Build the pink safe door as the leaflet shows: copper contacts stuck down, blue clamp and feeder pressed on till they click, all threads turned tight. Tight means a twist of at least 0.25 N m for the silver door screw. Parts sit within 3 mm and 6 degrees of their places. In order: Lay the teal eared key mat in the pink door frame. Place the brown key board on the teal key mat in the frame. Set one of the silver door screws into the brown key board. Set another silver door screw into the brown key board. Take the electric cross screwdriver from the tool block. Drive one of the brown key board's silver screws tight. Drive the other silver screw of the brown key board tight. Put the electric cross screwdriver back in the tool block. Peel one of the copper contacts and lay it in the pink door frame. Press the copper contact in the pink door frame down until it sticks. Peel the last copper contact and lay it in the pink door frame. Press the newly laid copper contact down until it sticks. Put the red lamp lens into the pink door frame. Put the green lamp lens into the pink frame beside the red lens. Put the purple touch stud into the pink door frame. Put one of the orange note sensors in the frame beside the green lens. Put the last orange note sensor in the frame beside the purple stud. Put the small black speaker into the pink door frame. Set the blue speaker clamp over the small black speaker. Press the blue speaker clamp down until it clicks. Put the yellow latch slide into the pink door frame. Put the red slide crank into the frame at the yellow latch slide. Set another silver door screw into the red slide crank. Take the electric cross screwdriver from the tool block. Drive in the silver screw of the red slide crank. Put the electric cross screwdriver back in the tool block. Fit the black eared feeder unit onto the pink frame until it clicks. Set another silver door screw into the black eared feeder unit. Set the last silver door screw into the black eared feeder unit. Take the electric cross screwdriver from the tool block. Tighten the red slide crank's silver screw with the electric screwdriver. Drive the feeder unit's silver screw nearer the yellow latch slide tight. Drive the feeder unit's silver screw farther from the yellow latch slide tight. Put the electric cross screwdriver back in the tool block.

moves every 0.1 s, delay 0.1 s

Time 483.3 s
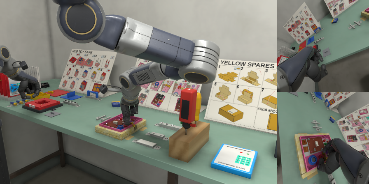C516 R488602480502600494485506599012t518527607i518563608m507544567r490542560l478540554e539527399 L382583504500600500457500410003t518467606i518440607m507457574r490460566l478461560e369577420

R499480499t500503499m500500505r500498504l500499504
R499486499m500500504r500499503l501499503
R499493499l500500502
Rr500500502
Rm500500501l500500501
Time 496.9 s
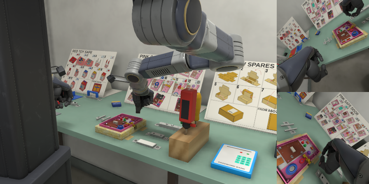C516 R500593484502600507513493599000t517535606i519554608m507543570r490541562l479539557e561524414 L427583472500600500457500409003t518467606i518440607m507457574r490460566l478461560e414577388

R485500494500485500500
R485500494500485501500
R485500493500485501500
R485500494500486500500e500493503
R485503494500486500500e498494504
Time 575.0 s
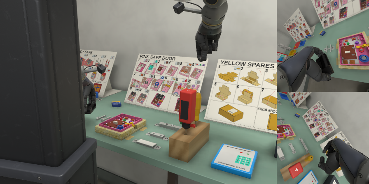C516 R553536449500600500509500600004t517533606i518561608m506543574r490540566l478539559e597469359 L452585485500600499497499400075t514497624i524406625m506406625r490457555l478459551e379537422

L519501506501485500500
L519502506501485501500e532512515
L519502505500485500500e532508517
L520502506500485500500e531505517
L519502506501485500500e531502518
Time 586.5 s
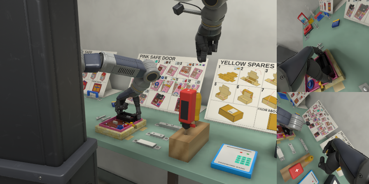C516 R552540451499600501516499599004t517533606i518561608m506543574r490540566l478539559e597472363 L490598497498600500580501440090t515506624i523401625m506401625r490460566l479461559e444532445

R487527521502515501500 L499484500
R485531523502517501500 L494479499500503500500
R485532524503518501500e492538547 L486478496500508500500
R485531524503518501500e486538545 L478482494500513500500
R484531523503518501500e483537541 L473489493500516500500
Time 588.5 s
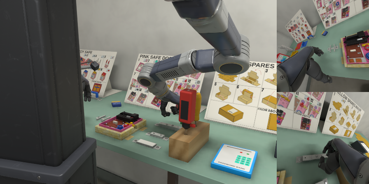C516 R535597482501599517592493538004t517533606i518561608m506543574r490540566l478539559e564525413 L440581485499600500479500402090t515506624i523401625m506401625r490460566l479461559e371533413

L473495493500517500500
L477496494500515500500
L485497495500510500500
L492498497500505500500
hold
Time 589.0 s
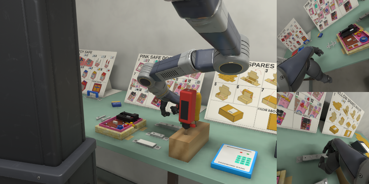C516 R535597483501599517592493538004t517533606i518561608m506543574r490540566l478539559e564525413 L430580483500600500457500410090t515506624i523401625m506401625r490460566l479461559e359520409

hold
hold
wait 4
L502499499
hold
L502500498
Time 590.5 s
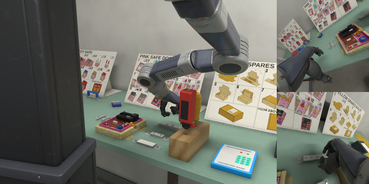C516 R534600486501599517592493538004t517533606i518561608m506543574r490540566l478539559e561526415 L431580483500600500458500409090t515506624i523401625m506401625r490460566l479461559e359520409

R495519512
R497517506
R499512502
R500507499
R501504498
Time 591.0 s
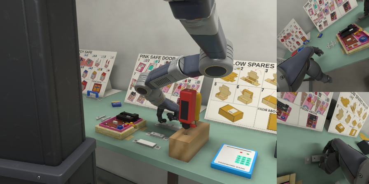C516 R532607490501599517592493538004t517533606i518561608m506543574r490540566l478539559e555528417 L431580483500600500458500409090t515506624i523401625m506401625r490460566l479461559e359520409

R501502499
hold
R500500499
Re500497503
hold
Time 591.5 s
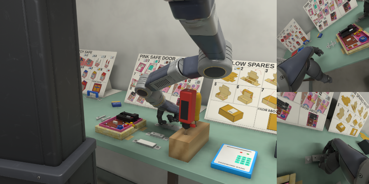C516 R532608490501599517592493538004t517533606i518561608m506543574r490540566l478539559e555528417 L431580483500600500458500409090t515506624i523401625m506401625r490460566l479461559e359520409

hold
R500500499
R501501499
R501503499500500501500
R500503499
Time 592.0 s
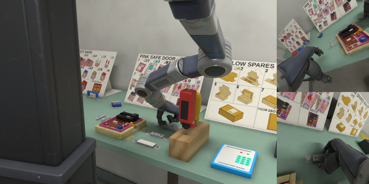C516 R532609490500599517592493538004t517533606i518561608m506543574r490540566l478539559e555528417 L431580483500600500458500409090t515506624i523401625m506401625r490460566l479461559e359520409

R500502499
R500501499
hold
Rt500499501
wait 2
Rt500504501i500495500
hold
R501501499i500495500
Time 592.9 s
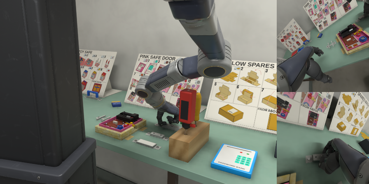C516 R532610490500599517592494538000t517535606i518558608m506543574r490540566l478539559e554528417 L431580483500600500458500409090t515506624i523401625m506401625r490460566l479461559e359520409

Rt500497500i500495500
Ri501495500
Rt500498500i500499499
Rm500500499r500500499l500500499
Rt501502500i500500499m500500498r500500498l500500498
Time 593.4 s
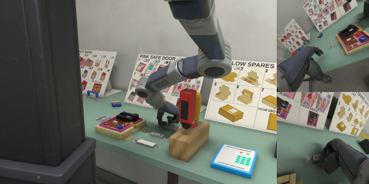C516 R532610490500599517592494538000t517534605i519555607m506543574r490540565l478539559e554528417 L431580483500600500458500409090t515506624i523401625m506401625r490460566l479461559e359520409

hold
Rm500500498r500500498l501500498
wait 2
Rm500500499
hold
R501500499
hold
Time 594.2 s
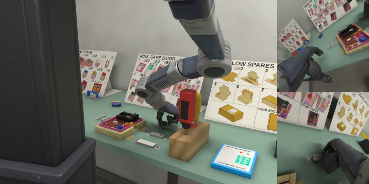C516 R532610489500599517592494538000t518535606i519555607m506543570r491540563l479539557e554528417 L431580483500600500458500409090t515506624i523401625m506401625r490460566l479461559e359520409

R501499499
hold
R501497499
R501494499t499500500
R501488499t500501500i500498500
R500482499
R498475499500499500500
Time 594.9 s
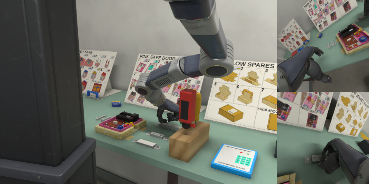C516 R532604489500599517592494538000t518535606i519554608m506543570r491540563l479539557e557527417 L431580483500600500458500409090t515506624i523401625m506401625r490460566l479461559e359520409

R494469499501496501500t500502499e512488502
R485471498502492502500
R475477498502488504500
R468487498502487504500t500502500
R465496499502487504500e495499504
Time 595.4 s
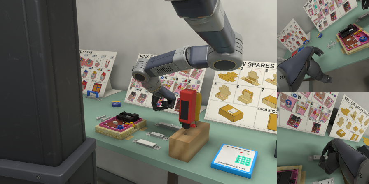C516 R522592489493598519585496552000t518535606i519554608m506543570r491540563l479539557e561523417 L431580483500600500458500409090t515506624i523401625m506401625r490460566l479461559e359520409

R463501498502487504500e492500506
R463501498502487504500e492501505
R464502498502487505500e492502504
R467504498502488504500e491502504
R478511498501492503500e491504502
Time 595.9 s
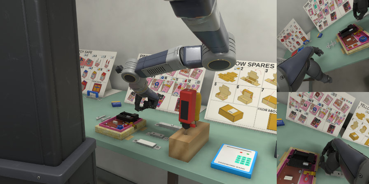C516 R501593489481596519570500571000t518535607i519554608m506543570r491540563l479539557e556524420 L431580483500600500458500409090t515506624i523401625m506401625r490460566l479461559e359520409

R491516498e493506500
R498515499500499501500
R500510499
R501505499
R501502498
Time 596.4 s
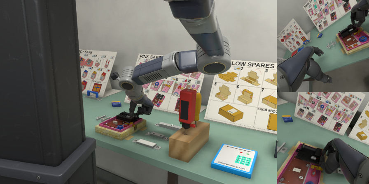C516 R498600489479596519568501573000t518535607i519554608m506543570r491540563l479539557e554526419 L431580483500600500458500409090t515506624i523401625m506401625r490460566l479461559e359520409

R501501499
R501500499
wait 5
R501499499
hold
hold
R502503499501500499500
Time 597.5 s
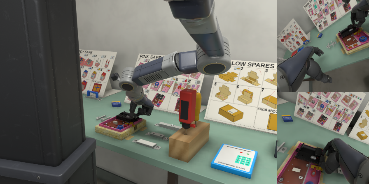C516 R499600489479596519568501573000t518535607i519554608m506543570r491540563l479539557e554526419 L431580483500600500458500409090t515506624i523401625m506401625r490460566l479461559e359520409

R503506499
R502505499501501499500
hold
R500502500500500500500
hold
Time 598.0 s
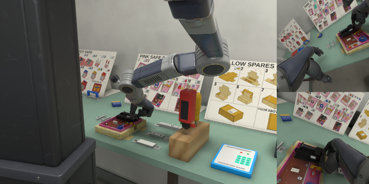C516 R499602489480596520569499573000t518535606i519554608m506543570r491540563l479539557e553527419 L431580483500600500458500409090t515506624i523401625m506401625r490460566l479461559e359520409

hold
L500499498500500500500
hold
hold
hold
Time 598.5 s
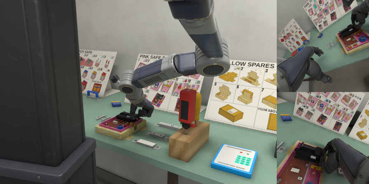C516 R499602489480596520568499573000t518535607i519554608m506543570r491540563l479539557e553527419 L431580483500600500458500409090t515506624i523401625m506401625r490460566l479461559e359520409

hold
R501499498500500501500
hold
hold
R500500499
R499500499500500499500
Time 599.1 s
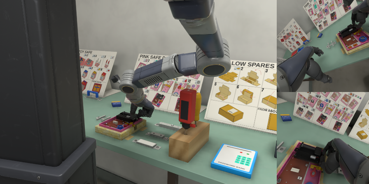C516 R499602489479596520568500573000t518535607i519554608m506543570r491540563l479539557e553527419 L431580483500600500458500409090t515506624i523401625m506401625r490460566l479461559e359520409

Ri501497498
hold
hold
R501501499
hold
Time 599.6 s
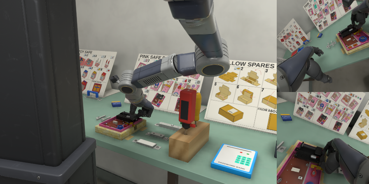C516 R499603489480596520568499573000t518535607i519554608m506543570r491540563l479539557e553528419 L431580483500600500458500409090t515506624i523401625m506401625r490460566l479461559e359520409

R501502499
R501503500500500501500
hold
R501502499i500499500
hold
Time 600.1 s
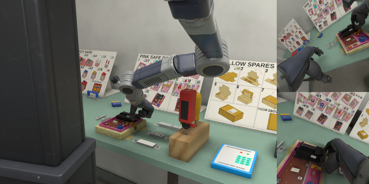C516 R499603489479596520568500573000t517534607i519554607m506543570r491540563l479539557e553528418 L430580483500600500458500409090t515506624i523401625m506401625r490460566l479461559e359520409

hold
hold
hold
R502500499
R502499499
R501498499
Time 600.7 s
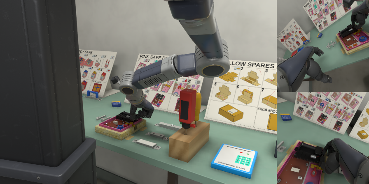C516 R499603489479596520568500573000t518535607i519554608m506543570r491540563l479539557e553528418 L430580483500600500458500409090t515506624i523401625m506401625r490460566l479461559e359520409

hold
R500497499
hold
R501498499
hold
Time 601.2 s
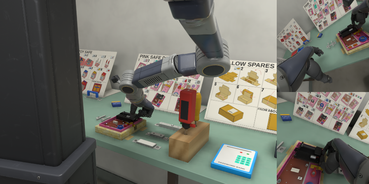C516 R499602489479596519568500573000t518535607i519554608m506543570r491540563l479539557e553528418 L430580483500600500458500409090t515506624i523401625m506401625r490460566l479461559e359520409

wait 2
R500498499
R500496499
R501494499e502495503
R501493499
R502492498
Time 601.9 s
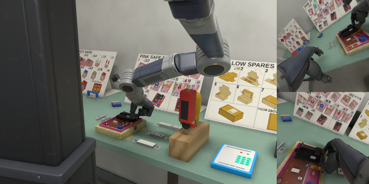C516 R499601489479596520568500573000t518535607i519554608m506543570r491540563l479539557e554526419 L430580483500600500458500409090t515506624i523401625m506401625r490460566l479461559e359520409

R503492497
R504492497
R504493496
R504494497
R503496498
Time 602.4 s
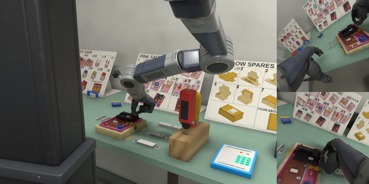C516 R501596488479596520568500573000t518535607i519554608m506543570r491540563l479539557e557525418 L431580483500600500458500409090t515506624i523401625m506401625r490460566l479461559e359520409

hold
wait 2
R501499498
R503499497
R504499497
R505500497
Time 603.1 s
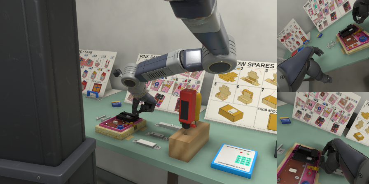C516 R502596487479596519568500573000t518535607i519554608m506543570r491540563l479539557e558525417 L430580483500600500458500409090t515506624i523401625m506401625r490460566l479461559e359520409

R504500497
R503499498
hold
hold
hold
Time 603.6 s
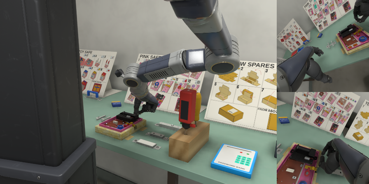C516 R503596487479596519568500573000t518535607i519554608m506543570r491540563l479539557e559525417 L431580483500600500458500409090t515506624i523401625m506401625r490460566l479461559e359520409

R499502500501499501500
R497504500502499502500
R496506501502500503500
R495508502503500504500
R494508502504500504500e496503499
R495508501503500503500
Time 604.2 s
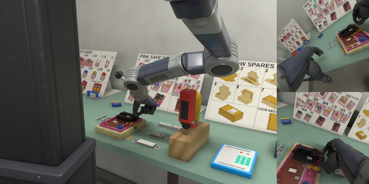C516 R501599488474594523568500574000t518535607i519554608m506543570r491540563l479539557e558528415 L431580483500600500458500409090t515506624i523401625m506401625r490460566l479461559e359520409

R496507501
R498505500501500501500
R500503500
hold
hold
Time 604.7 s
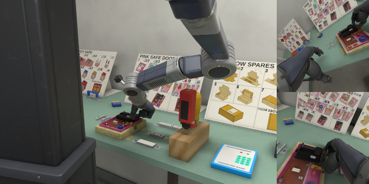C516 R499602489472593525568500574000t518535607i519554608m506543570r491540563l479539557e556529415 L430580483500600500458500409090t515506624i523401625m506401625r490460566l479461559e359520409

hold
R500500499
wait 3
R501499499
hold
hold
R500499499501501500500
hold
R501500499
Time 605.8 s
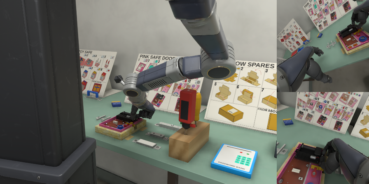C516 R499602489473592526568500573000t518535607i519554608m506543570r491540563l479539557e556529415 L430580483500600500458500409090t515506624i523401625m506401625r490460566l479461559e359520409

hold
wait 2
R500500499
R500501499
R500502499
R500502499500499500500
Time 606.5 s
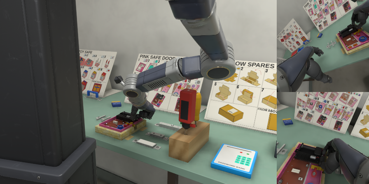C516 R499603490473592526568500573000t518535607i519554608m506543570r491540563l479539557e556529415 L431580483500600500458500409090t515506624i523401625m506401625r490460566l479461559e359520409

R500502499
hold
R500502499
hold
hold
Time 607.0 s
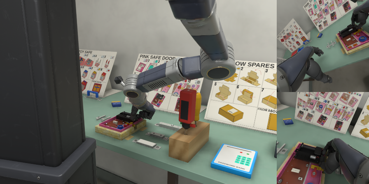C516 R499603490472593526568499573000t518535607i519554607m506543570r491540563l479539557e556529415 L431580483500600500458500409090t515506624i523401625m506401625r490460566l479461559e359520409

R500501498
R500499498499500500500
R500499498
R500499498
R500499497
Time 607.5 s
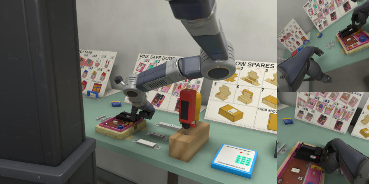C516 R499603489472593525568500574000t518535607i519554608m506543570r491540563l479539557e556529415 L431580483500600500458500409090t515506624i523401625m506401625r490460566l479461559e359520409

hold
hold
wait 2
R501501499
R501501499501501501500
R500501499
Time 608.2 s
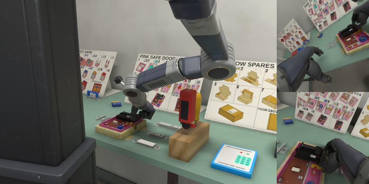C516 R499603489472593526568500573000t518535607i519554608m506543570r491540563l479539557e556530414 L430580483500600500458500409090t515506624i523401625m506401625r490460566l479461559e359520409

hold
hold
hold
R501501499
hold
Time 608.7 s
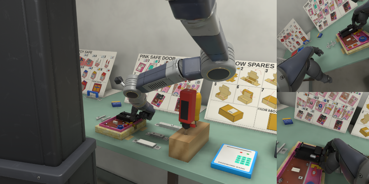C516 R499604489472592526568500573000t518535607i519554608m506543570r491540563l479539557e556530414 L431580483500600500458500409090t515506624i523401625m506401625r490460566l479461559e359520409

hold
hold
hold
R500500499
R500499499
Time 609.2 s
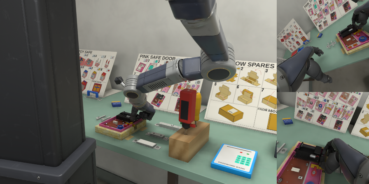C516 R499604489472592526568500573000t518535607i519554608m506543570r491540563l479539557e556530414 L431580483500600500458500409090t515506624i523401625m506401625r490460566l479461559e359520409

R500498499
R500497500
R501496500
hold
hold
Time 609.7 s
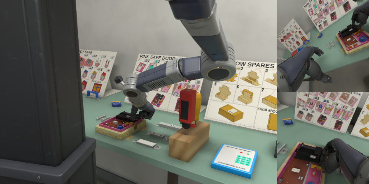C516 R499603489472592526568500573000t518536606i519553608m506543570r491540563l479539557e556530414 L431580483500600500458500409090t515506624i523401625m506401625r490460566l479461559e359520409

Rt500501499i500499499
hold
Ri500499500
hold
Rt500502501i500498501m500500504r499500503l500500503
Rt500497501i499507500m500500502r500500502l500500502
R500497498t500495501i499510500m500500502r500500502l500500502
R500495498m500501502r500500501
R501491497e504495503
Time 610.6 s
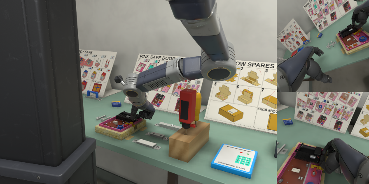C516 R499602489472592526568500573002t518534606i519559607m506543573r490540565l479539559e556529414 L431580483500600500458500409090t515506624i523401625m506401625r490460566l479461559e359520409

R502488494m500500501
R502489488498499498500
R502492482496499496500
R501496478495498494500
R500499477494498494500e501497502
